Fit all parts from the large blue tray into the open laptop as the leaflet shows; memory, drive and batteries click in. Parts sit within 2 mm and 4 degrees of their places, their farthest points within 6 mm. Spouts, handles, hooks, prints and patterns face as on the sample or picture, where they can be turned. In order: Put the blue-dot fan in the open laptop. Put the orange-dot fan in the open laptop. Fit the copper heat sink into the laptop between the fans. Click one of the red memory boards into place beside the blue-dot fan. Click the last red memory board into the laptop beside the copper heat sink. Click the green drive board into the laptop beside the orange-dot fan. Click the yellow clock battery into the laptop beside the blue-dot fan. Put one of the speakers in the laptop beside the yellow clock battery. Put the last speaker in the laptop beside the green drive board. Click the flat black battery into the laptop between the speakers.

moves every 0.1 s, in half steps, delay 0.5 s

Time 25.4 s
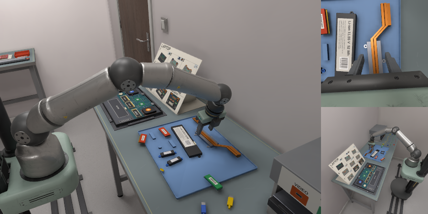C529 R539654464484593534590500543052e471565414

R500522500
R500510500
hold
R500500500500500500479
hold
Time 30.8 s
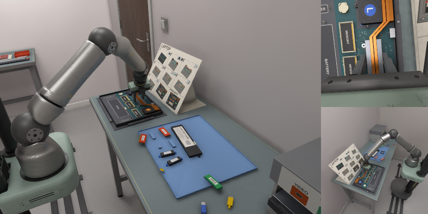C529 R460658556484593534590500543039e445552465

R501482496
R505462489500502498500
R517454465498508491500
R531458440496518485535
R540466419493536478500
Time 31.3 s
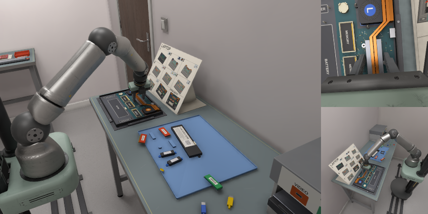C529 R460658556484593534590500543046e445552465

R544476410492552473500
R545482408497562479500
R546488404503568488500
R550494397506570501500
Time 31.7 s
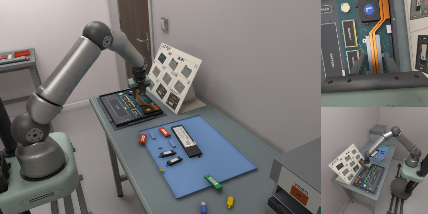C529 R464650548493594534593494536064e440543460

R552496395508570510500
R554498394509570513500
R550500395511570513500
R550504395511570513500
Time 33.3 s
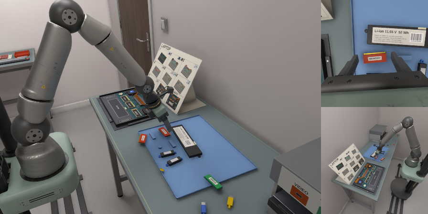C529 R498651474532593516544500410081e427526442

R498534500
R500532500
R498520501
R500510502
hold
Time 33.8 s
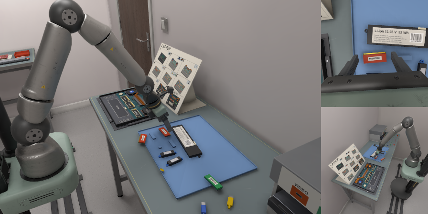C529 R498652475532593516544500410081e428527443

hold
R500500500500500500477
hold
hold
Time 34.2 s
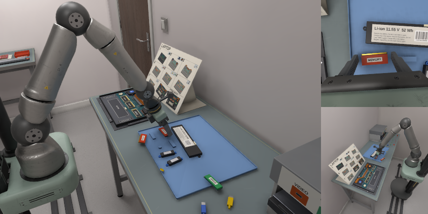C529 R498658475532593515544500410081e431529444

hold
hold
hold
R498480501
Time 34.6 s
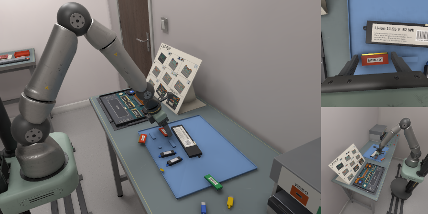C529 R498658475532593515544500410067e431529444

R494460509
R478448532
R464444557
R448452578
R439466592e432494543
R435476599e437502549
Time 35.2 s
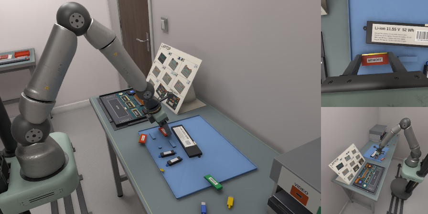C529 R498656475532593515544500410067e430529444

R430484600
R432490601
R432494603
R432498603
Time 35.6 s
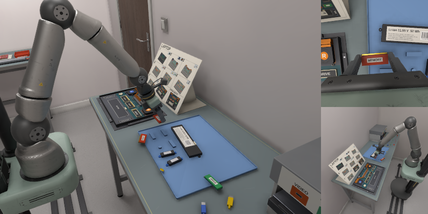C529 R488644489532593515544500410067e413524450

R432504601
R432508601
R432512601
R432516601
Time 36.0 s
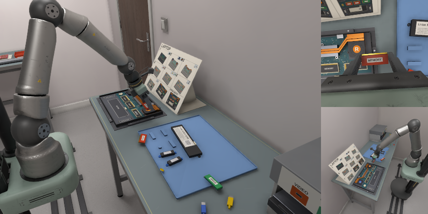C529 R476641509532593515544500410067e404525458

R433524597
R439534590
R448542578
R465544551
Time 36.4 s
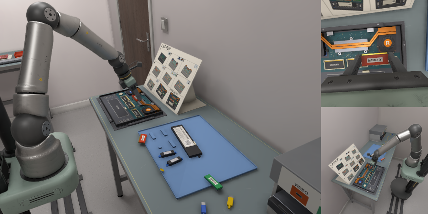C529 R459642535532593515544499410067e393533473

R481542526
R496526509
hold
hold
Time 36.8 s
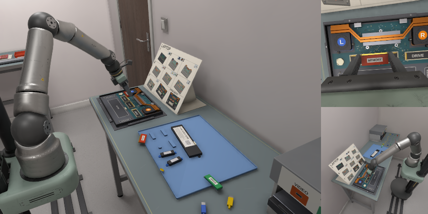C529 R447647554532593515543499410067e388541482

hold
R500504500
R500508500
R500510500
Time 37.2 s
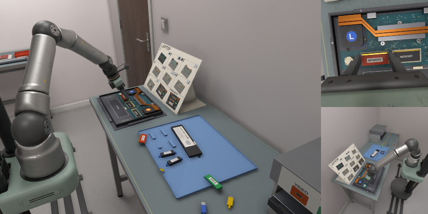C529 R442655562532593515544500410067e386548489

R500510498
R500508498
R500506500
hold
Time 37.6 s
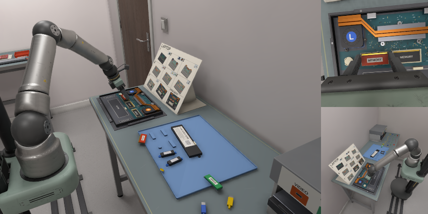C529 R442656562532593515544500410067e386548489

hold
R502514500
R502522500
R504528501
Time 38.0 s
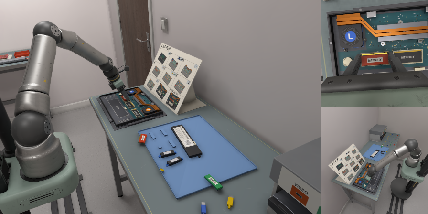C529 R442657562532593515544500410067e386549490

R504532501
R504534501
hold
hold
R504522501
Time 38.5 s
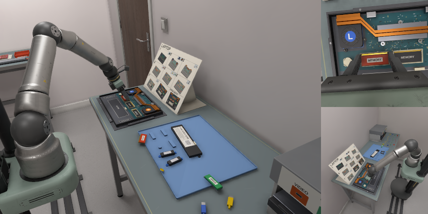C529 R442657562533593516543500410067e386549490

R502512500
R502504500
R500498500
hold
R500498500
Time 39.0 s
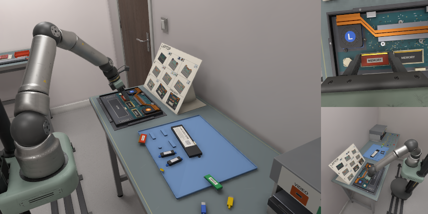C529 R442657562533593516543500410067e386549490

hold
hold
hold
R500502500
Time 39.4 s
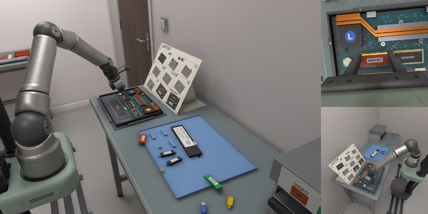C529 R442657562532593515544500410067e386549490

hold
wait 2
R500500500500502500510
R500500500500502500508
hold
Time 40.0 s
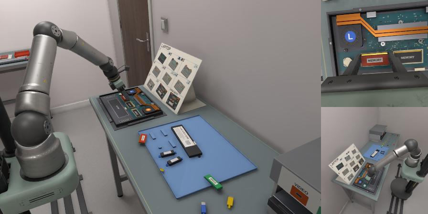C529 R442657562532593515544500410067e386549490

hold
hold
hold
R500494500
R500488500
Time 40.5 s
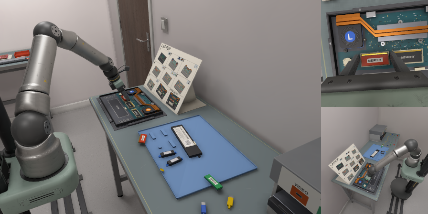C529 R442657562532593515543500410075e386549490

R502488500
R504492501
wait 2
R500500500500500500460
R500500500500500500460
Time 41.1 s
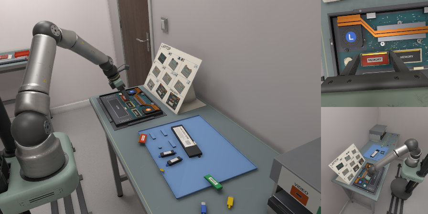C529 R442655562532593515543500410075e386548489

R500500500500500500460
R500500500500500500464
hold
hold
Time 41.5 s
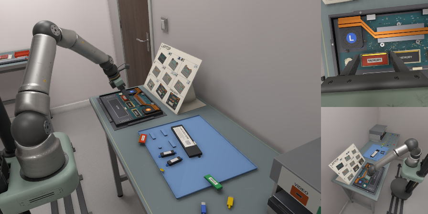C529 R442655562532593515543500410075e386548489

hold
R500504500
R500508500
R500510500
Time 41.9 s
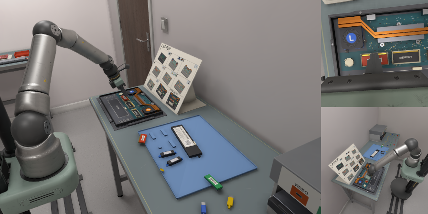C529 R442655562532593515543500410000e386548489

R500508500
hold
R500504500
hold
hold
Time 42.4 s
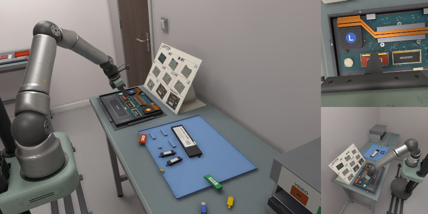C529 R442656562532593515543500410000e386548489

R500512500
R501520502
R503528503
R503532503
R503534503
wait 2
R504536501
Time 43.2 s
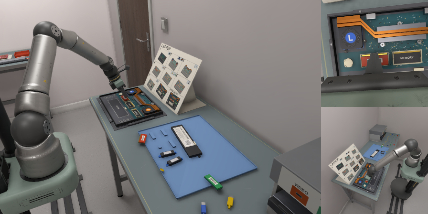C529 R442656562533593516543500410000e386549490

R506538501
hold
R505538503
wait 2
R503526503
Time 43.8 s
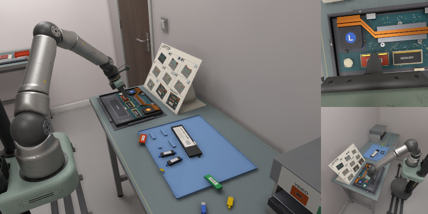C529 R442656562533593516543500410000e387549490

R502514500
R500504500
R500494500500500500540
R500492500500500500540
R500494500500500500540
R500500500500500500540
R500500500500500500535
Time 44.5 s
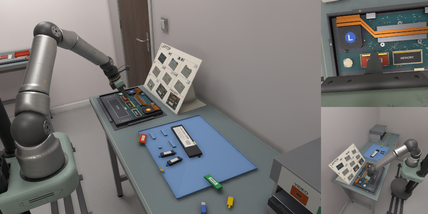C529 R442656562532593515543500410000e387549490

hold
hold
hold
R496506499
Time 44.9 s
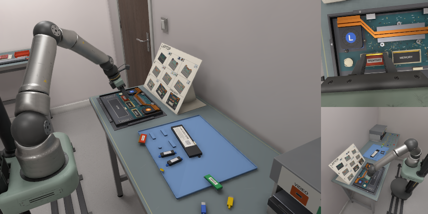C529 R442655562532594515543500410055e386548489

R494510499
R496510499
hold
R500504500
R500502500502500500483
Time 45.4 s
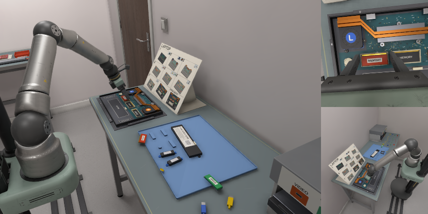C529 R442655562532594515543500410075e386548489

hold
hold
hold
hold
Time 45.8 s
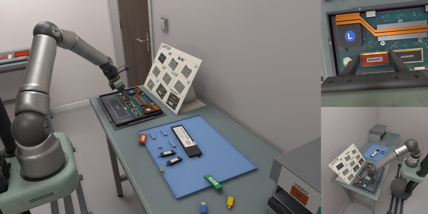C529 R442657562532594515543500410075e386549490

hold
R500498500
hold
hold
R500498500500500500510
R500500500500500500508
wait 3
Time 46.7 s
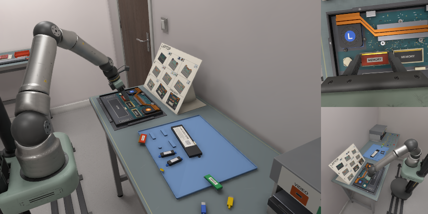C529 R442657562532593515543500410067e386549489

hold
hold
R501482496e491494494
R502466490e492480484
R512458466501496502500
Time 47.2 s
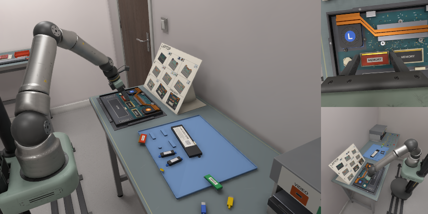C529 R442657562532593516543500410075e386549490

R522458442503492505463
R531464415506482510500
R535474399507472514500
R539484390506464508500
R536488392502460499500
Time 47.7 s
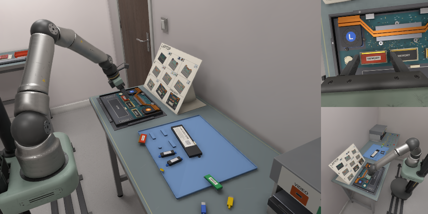C529 R442652560532594516543501410075e385547488

R535492391494460492500
R538496392489460487500
R536500392487462487500
R537500390485462486500
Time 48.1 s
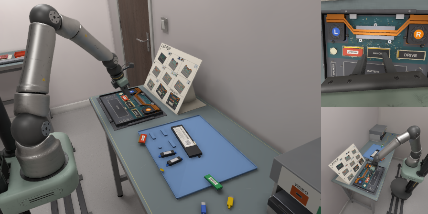C529 R450645537521594526561509421038e401529466

R539502390483460492500
R538506394484460500500
R534508403489464512500e534498455
R529508412495466521500e539504466
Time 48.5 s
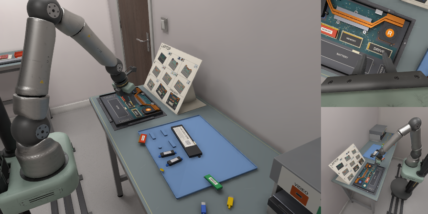C529 R457644515520594527580500440038e406523452

R528510416500468527500e551510469
R531516413503474532500
R528524418506480528500
R523530440504488517500
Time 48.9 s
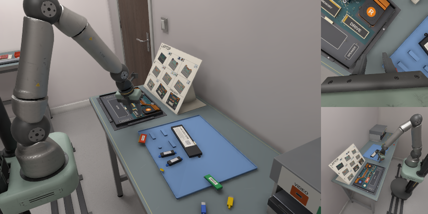C529 R465645488513597522595494470038e413519437

R512528466
R503516486500498502500
hold
hold
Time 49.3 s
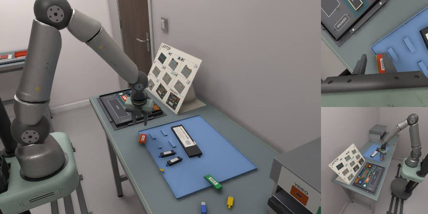C529 R471648470487596524598516489038e426523429

R502516500
R502534500498502501500
R500532500
R500520500500500500500
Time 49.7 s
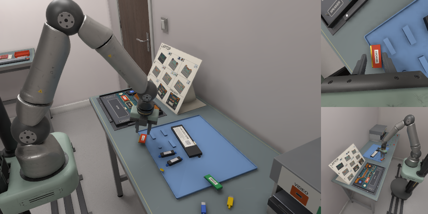C529 R473652465483595525598519492038e431525428

R500510500
hold
hold
R500498500500500500477
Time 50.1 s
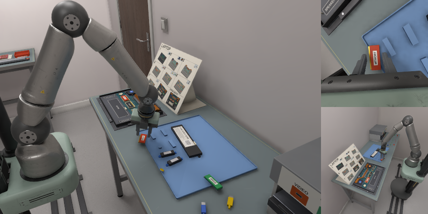C529 R473657465483596524598520491038e435528429

R500500500
hold
hold
hold
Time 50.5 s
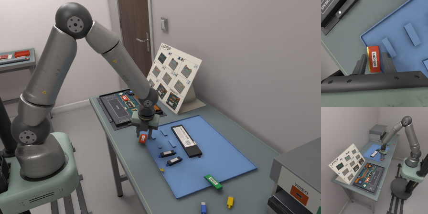C529 R473659465483596524598520491038e436528429

hold
R500480502
R496460509500502500500
R488448534500516498500
R481446561500532498500
R477456571501550496500
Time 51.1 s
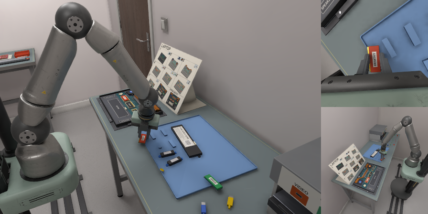C529 R473659465483596524598520491024e436528429

R477472569501564494500
R479484563501570494500
R481490561499572494500
R482492555499568494500
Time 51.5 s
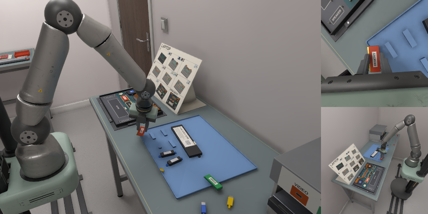C529 R471650470486596526597519483024e429524429

R483494552499562496500
R484496548497560495500
R484498550497560495500
R484498550497560495500
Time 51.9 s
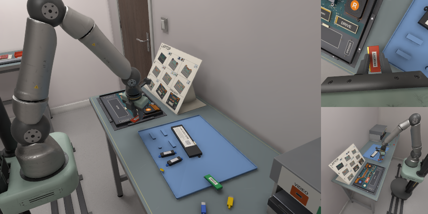C529 R466644487506596528573514434024e414519435

R483500552497564497500
R480500557497568497500e432532584
R480502559495570497500
R477504560495572497500
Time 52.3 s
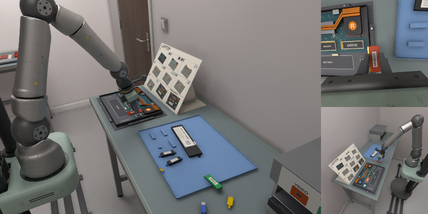C529 R463643498521596520536511407024e404520446

R479506561494572499500
R480508559494572501500
R480512559496572501500
R481516563496570501500
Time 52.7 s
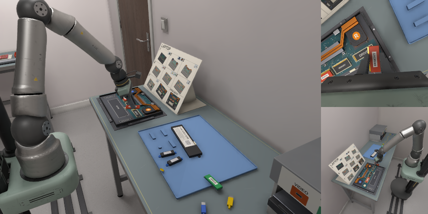C529 R460643509529596505493508401024e395524459

R477524571496564501500
R476536572496556501500
R483544552498536501500
R491544527500514502500
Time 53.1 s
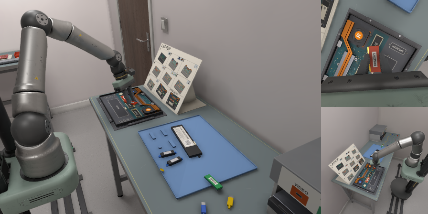C529 R455644524525595482435503424024e383541482

R498526510502504500500
hold
hold
hold
